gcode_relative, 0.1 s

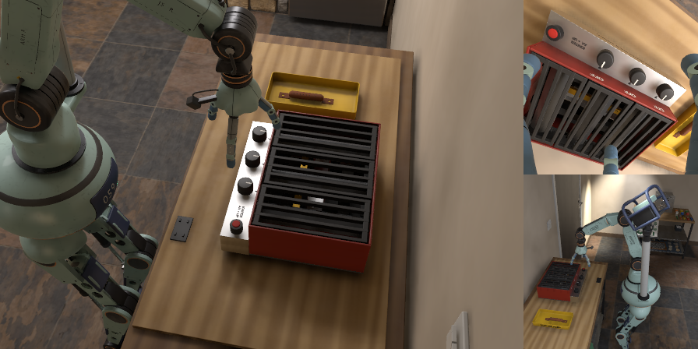R 431 19 1110, 0 0 -100, 0 100 0, 142, tips 0 -82 146, 71 41 147, -71 41 147. Base. Camera 634 -758 1954, -12 62 -77, 98 20 0

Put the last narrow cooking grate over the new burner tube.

G91 G1 X-6.7 Y-2.0 Z3.6
